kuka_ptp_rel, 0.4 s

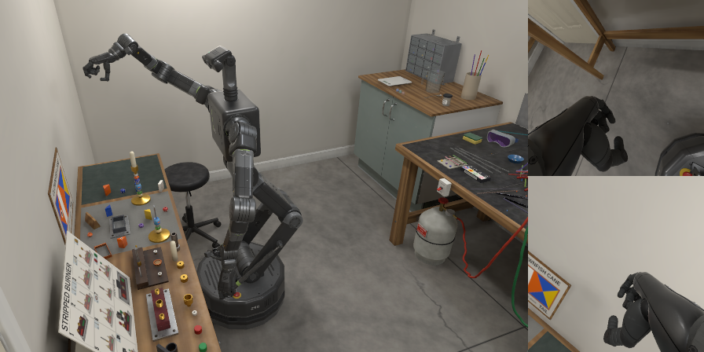R joints 117 45 -69 86 -104 75 -145, 560 -206 1383, 40 16 -90, 89 16 42, 22, tips 16 21 106, 17 72 108, 6 43 74, -10 40 66, -22 39 60. L joints 28 54 -108 78 9 -36 146, 175 387 514, -21 -30 -93, -54 -76 37, 14, tips 17 -26 107, 17 -68 108, 6 -43 74, -10 -40 66, -21 -39 60. Torso joints 327. Base. Camera 468 1736 1943, -29 -81 -51, -94 35 -1

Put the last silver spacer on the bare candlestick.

R: GRIP(22.1)
L: PTP_REL {A1 -3.27, A2 -8.64, A3 2.29, A4 -7.74, A5 -1.61, A6 -3.34, A7 1.55}
